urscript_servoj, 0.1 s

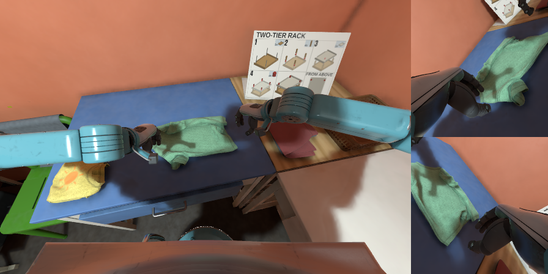R joints 79 50 -85 117 47 -58 47, 503 -144 878, 1 1 -100, 88 47 2, 32, tips 15 23 124, 21 71 125, 4 70 126. L joints 73 55 -86 139 31 -84 81, 413 172 879, 1 0 -100, -100 8 -1, 32, tips 15 -24 125, 21 -70 125, 4 -71 126. Torso joints 270. Base. Head 0 55. Camera 154 1 1314, 58 0 -82, 0 -100 0
servoj([1.3708, 0.8706, -1.4768, 2.0337, 0.8194, -1.0136, 0.8241]) # right
rq_move(170) # right
set_thumb([0.015, 0.023, 0.124]) # right
set_index([0.021, 0.071, 0.125]) # right
set_middle([0.004, 0.070, 0.126]) # right
servoj([1.2796, 0.9552, -1.5018, 2.4330, 0.5341, -1.4582, 1.4218]) # left
rq_move(170) # left
set_thumb([0.015, -0.024, 0.125]) # left
set_index([0.021, -0.070, 0.125]) # left
set_middle([0.004, -0.071, 0.126]) # left
set_torso([0.270])
set_base([0.000, 0.000, 0.0000])
set_head([-0.0010, 0.9586])

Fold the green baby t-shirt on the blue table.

servoj([1.2808, 0.8217, -1.4852, 2.1037, 0.6027, -1.1008, 1.0307]) # right
rq_move(165) # right
set_thumb([0.015, 0.022, 0.124]) # right
set_index([0.021, 0.072, 0.125]) # right
set_middle([0.004, 0.071, 0.126]) # right
servoj([1.1973, 0.7519, -1.5438, 2.4207, 0.3689, -1.7088, 1.6296]) # left
rq_move(165) # left
set_thumb([0.016, -0.022, 0.125]) # left
set_index([0.021, -0.071, 0.125]) # left
set_middle([0.004, -0.072, 0.126]) # left
set_head([-0.0021, 0.9584])
